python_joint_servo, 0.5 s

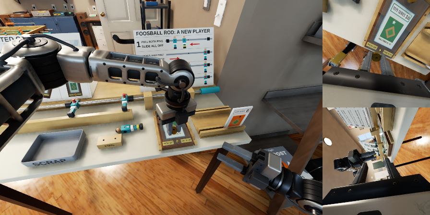R joints 69 76 -122 117 -134 -39 99, 353 -157 82, 47 88 -4, -7 -1 -100, 50. L joints 94 15 -99 96 -87 81 111, 409 4 97, 0 0 -100, 51 -86 0, 24. Torso joints 419. Base. Head 7 42. Camera 123 11 458, 73 10 -67, 13 -99 0
right.servo_j([1.210, 1.323, -2.136, 2.047, -2.338, -0.685, 1.727])
right.gripper.move(0.050)
left.servo_j([1.634, 0.267, -1.733, 1.679, -1.523, 1.421, 1.937])
left.gripper.move(0.024)
torso.move(0.419)
base.move(0.000, 0.000, 0.000)
head.move(0.131, 0.738)

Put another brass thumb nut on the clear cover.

right.servo_j([1.210, 1.323, -2.136, 2.047, -2.340, -0.686, 1.728])
left.servo_j([1.572, 0.194, -1.769, 1.592, -1.572, 1.370, 2.255])
left.gripper.move(0.012)
